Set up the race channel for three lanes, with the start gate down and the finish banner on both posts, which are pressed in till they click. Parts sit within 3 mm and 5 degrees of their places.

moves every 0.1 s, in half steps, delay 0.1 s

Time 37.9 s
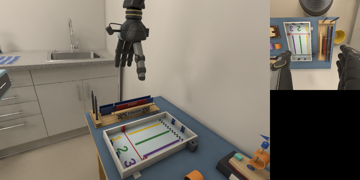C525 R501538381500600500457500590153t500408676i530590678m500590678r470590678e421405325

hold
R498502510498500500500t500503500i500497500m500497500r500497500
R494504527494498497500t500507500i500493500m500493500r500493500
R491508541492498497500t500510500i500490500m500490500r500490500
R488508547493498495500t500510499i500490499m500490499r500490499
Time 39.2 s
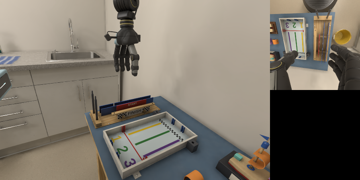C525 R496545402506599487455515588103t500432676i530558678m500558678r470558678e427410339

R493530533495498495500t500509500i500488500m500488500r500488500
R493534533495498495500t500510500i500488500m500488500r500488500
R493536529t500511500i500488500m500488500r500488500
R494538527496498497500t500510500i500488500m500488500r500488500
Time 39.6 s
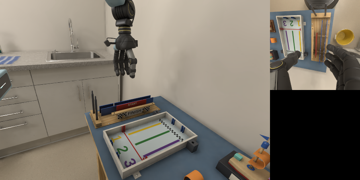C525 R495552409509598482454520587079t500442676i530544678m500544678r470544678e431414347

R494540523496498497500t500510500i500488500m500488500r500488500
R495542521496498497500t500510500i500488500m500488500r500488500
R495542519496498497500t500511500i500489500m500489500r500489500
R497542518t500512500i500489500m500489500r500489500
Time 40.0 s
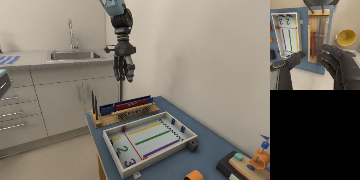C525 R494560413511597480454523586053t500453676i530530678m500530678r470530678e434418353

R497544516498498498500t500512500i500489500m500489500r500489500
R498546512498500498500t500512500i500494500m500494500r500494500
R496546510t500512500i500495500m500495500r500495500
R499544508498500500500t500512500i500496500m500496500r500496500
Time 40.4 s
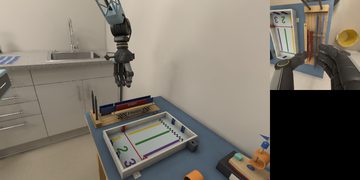C525 R493570416512597478454525585029t500467676i530519678m500519678r470519678e438423360

R499546506t500512500
R499546506t500501500i500499500m500499500r500499500
R499546504t500507498i500495499m500495499r500495499
R500544500t500502500i500499500m500499500r500499500
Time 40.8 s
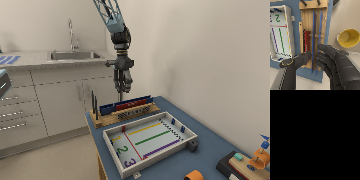C525 R493579418512597477454526585016t500476676i530516678m500516678r470516678e441428365

R498538500t500505500
R498526500t500504500
R500514500t500504498i500498499m500498499r500498499
Rt500509496i500495498m500495498r500495498
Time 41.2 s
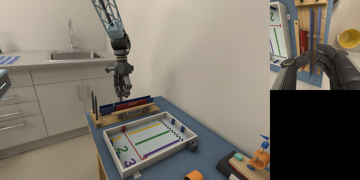C525 R493586418512597477454526585010t500481676i530514678m500514678r470514678e444432368

R500504500t500501500i500501500m500501500r500501500
Rt500499502
hold
hold
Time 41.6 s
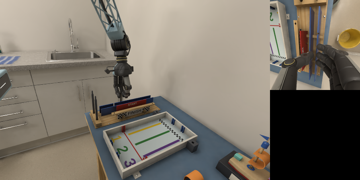C525 R493587418512597477453526585008t500483676i530514678m500514678r470514678e444432368

hold
R500520498500498498500
R501540496
R499548496
R500540498t500502500i500499500m500499500r500499500
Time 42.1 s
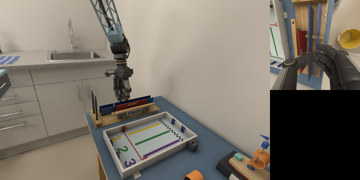C525 R493592417513597478453526584009t500483676i530515678m500515678r470515678e445434370

R498530498t500505500i500496500m500496500r500496500
R500522500t500505500
Rt500505500i500496500m500496500r500496500
Rt500501499i500501500m500501500r500501500
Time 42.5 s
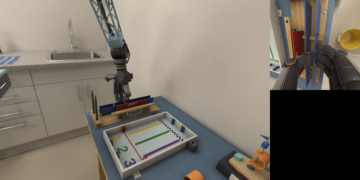C525 R493598417513597478453526584003t500486676i530512678m500512678r470512678e447438373

R500500500t500510495i500496498m500496498r500497498
Rt500518491i500491496m500491496r500492496
R500500500502500500500t500524488i500487495m500487495r500487495
R501492496515500508500e507486469
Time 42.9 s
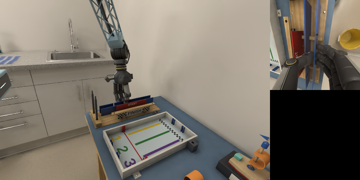C525 R493598417513597478453526584000t500488675i530511677m500511677r470511677e447438373

R501484494530500517500e516474436
R503474492537500520500e524470415
R503470492537500520500t500521489e529476405
R506462491534500518500e528478403
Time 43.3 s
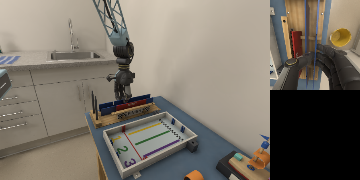C525 R493594417503600497452504587000t500490675i530511678m500511678r470511678e450434363

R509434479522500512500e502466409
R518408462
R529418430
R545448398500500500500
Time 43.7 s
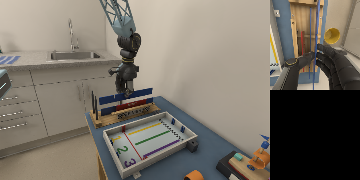C525 R495580412497599510452490587000t500490675i530511678m500511678r470511678e450427346

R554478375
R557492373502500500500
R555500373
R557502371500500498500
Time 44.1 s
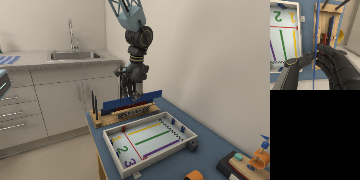C525 R506576388497599511452489587000t500490675i530511678m500511678r470511678e449422329

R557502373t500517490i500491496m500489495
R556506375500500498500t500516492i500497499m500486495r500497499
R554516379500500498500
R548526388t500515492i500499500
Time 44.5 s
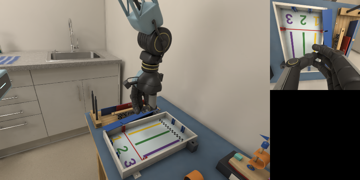C525 R518577362498599511451489587000t500497672i530499673m500513678r470499673e451423314

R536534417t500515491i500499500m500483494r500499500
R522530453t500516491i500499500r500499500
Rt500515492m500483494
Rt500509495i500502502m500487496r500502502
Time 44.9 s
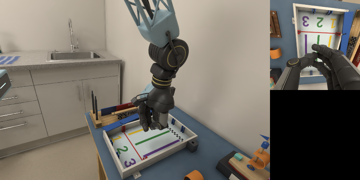C525 R524583347498599512451489587000t500497672i530498673m500514679r470498673e456428304

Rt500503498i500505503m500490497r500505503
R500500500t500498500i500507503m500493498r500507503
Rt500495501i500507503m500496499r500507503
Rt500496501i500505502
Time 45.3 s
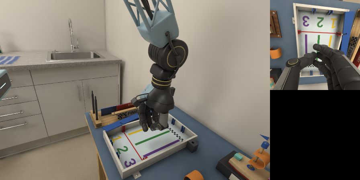C525 R524583347498599511451489587000t500494674i530503676m500513679r470503676e456428304

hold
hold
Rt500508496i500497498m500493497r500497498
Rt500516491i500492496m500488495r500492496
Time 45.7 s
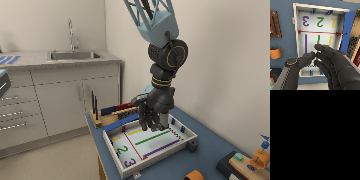C525 R524583347498599511451490587000t500491674i530507677m500512679r470506677e456428304

R489500504498498500500t500513492i500494497m500491496r500495497
R466500511494494499500t500494499i500510501m500505499r500511501
R440500521488492498500t500478503i500523504m500521501r500523504
R421500528485488495500t500471504i500529504m500527501r500529504
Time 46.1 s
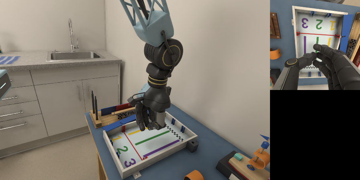C525 R520583348499600509449492586000t500492672i530507675m500514678r470507675e455427306

R410500532483486495500t500469503i500521502m500521501r500520502
R406500532483486495500t500479501i500517500m500511499r500517500
R406502532482486497500t500489500
R407508534482486497500i500506500r500506500
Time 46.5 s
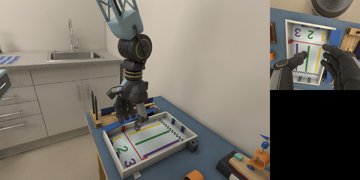C525 R502583354502600497441504581054t500461676i530534678m500538679r470534678e446419320

R415514535486490496500m500500499
R428520533490494496500m500499500
R449522526494496499500
R471518518t500501500
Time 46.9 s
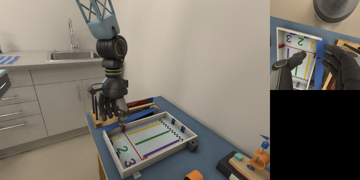C525 R486586361505599489436512576056t500459675i530537678m500538678r470537678e439416334

R486510510
R493504505
R496502501
hold
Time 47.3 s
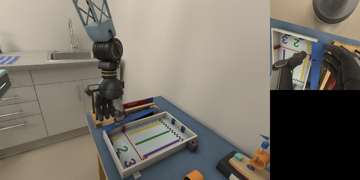C525 R483588363505599488436513576055t500460675i530537678m500538678r470537678e438416338

R500502500
hold
hold
hold
